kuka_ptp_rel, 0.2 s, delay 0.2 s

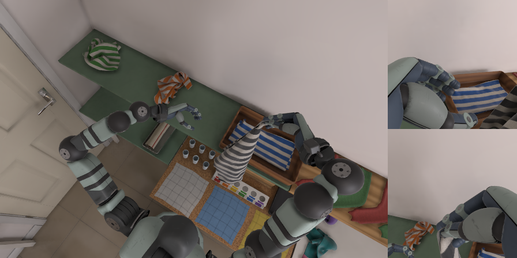R joints 158 4 50 16 45 -85 8, 459 -61 939, -5 87 -50, 100 4 -3, 0, tips 10 39 104, 18 40 105, 3 43 107, -11 38 102. L joints 150 59 77 103 47 -29 9, 462 138 715, 1 -87 -50, -100 -1 0, 37, tips 13 -15 105, 17 -64 106, 4 -65 105, -11 -65 102. Torso joints 837. Base. Camera 128 -4 1431, 39 17 -91, 51 -86 6

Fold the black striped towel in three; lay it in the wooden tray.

R: PTP_REL {A1 0.10, A2 0.00, A3 0.03, A4 0.05, A5 0.21, A6 0.01, A7 -0.15}
L: PTP_REL {A1 0.07, A2 0.06, A3 0.03, A4 0.09, A5 0.05, A6 0.00, A7 0.05}
L: GRIP(37.4)
